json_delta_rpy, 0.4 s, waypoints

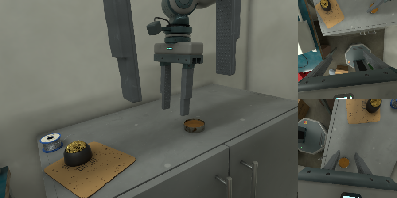R 614 22 84, -2 14 -99, 99 11 0, 59. L 382 175 231, 0 0 -100, 0 -100 0, 128. Camera 196 329 286, 83 -46 -32, -51 -85 -10

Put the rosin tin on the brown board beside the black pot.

{"right": {"position": {"x": -3.7, "y": -64.9, "z": -13.8}, "rotation": {"roll": 0.4, "pitch": 0.0, "yaw": 0.0}, "grip": 0.83}, "left": {"position": {"x": -0.1, "y": -1.4, "z": 0.3}, "rotation": {"roll": 0.1, "pitch": -0.1, "yaw": 0.0}}}
